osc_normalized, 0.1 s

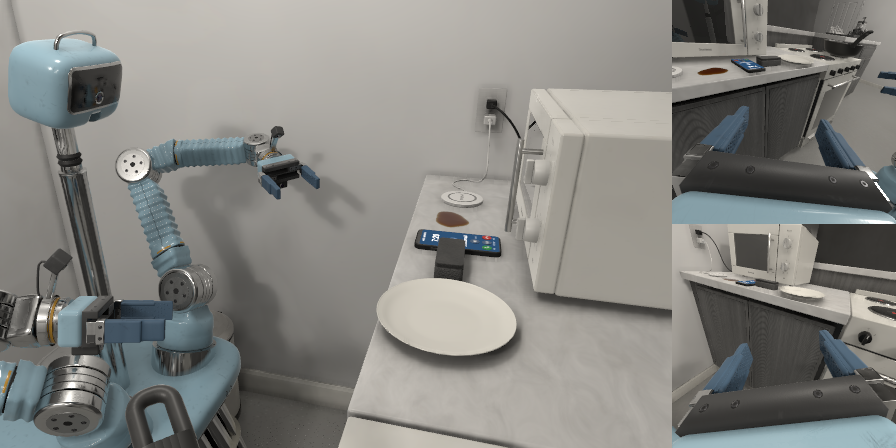R 315 -256 928, 89 44 -12, 45 -84 30, 94. L 336 284 955, 72 -67 -19, -69 -72 -6, 94. Camera 720 -776 1335, -24 89 -39, 97 26 0

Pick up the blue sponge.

[0.000, 0.000, 0.000, 0.000, 0.000, 0.000, -1.00, 0.066, -0.033, 0.012, 0.010, 0.016, -0.028, -1.00]
